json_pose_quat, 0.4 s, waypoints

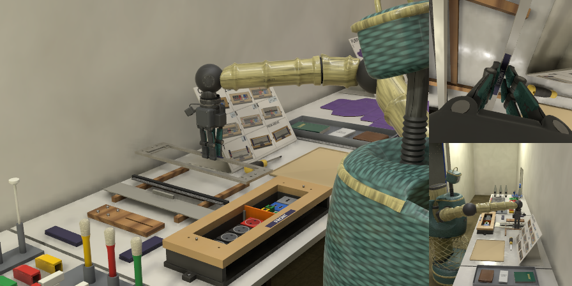R 839 -108 94, -1 0 -100, 22 -98 0, 14. Base. Camera -621 964 698, 77 -57 -30, -60 -80 -2
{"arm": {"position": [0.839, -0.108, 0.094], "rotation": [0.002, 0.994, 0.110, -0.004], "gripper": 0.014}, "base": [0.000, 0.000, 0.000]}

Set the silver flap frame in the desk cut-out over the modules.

{"arm": {"position": [0.768, -0.085, 0.138], "rotation": [-0.001, 1.000, -0.016, -0.004], "gripper": 0.000}}
